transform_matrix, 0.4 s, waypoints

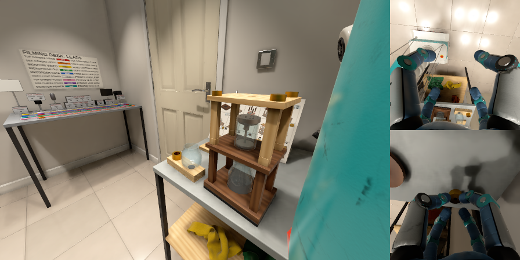R -37 -823 38, -22 -3 -98, -55 -82 15, 22, tips 0 -18 123, 17 0 123, 0 18 123, -18 0 123. L 307 319 383, 1 0 -100, 63 77 0, 77, tips 0 45 123, 45 0 123, 0 -46 123, -46 0 123. Base. Head -50 20. Camera 137 -71 335, 61 -72 -34, -77 -64 0
right matrix: 0.805 -0.552 -0.216 -0.037 -0.571 -0.820 -0.031 -0.823 -0.160 0.149 -0.976 0.038; gripper: 0.022; thumb: 0.000 -0.018 0.123; index: 0.017 0.000 0.123; middle: 0.000 0.018 0.123; ring: -0.018 0.000 0.123
left matrix: -0.774 0.633 0.005 0.307 0.633 0.774 -0.001 0.319 -0.005 0.002 -1.000 0.383; gripper: 0.077; thumb: 0.000 0.045 0.123; index: 0.045 0.000 0.123; middle: 0.000 -0.046 0.123; ring: -0.046 0.000 0.123
base: 0.000 0.000 0.000
head: -0.871 0.348

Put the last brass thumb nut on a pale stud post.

right matrix: 0.805 -0.552 -0.216 -0.043 -0.571 -0.821 -0.032 -0.824 -0.160 0.149 -0.976 0.024; gripper: 0.023; thumb: 0.000 -0.018 0.124; index: 0.018 0.000 0.124; ring: -0.018 0.000 0.124
left gripper: 0.078
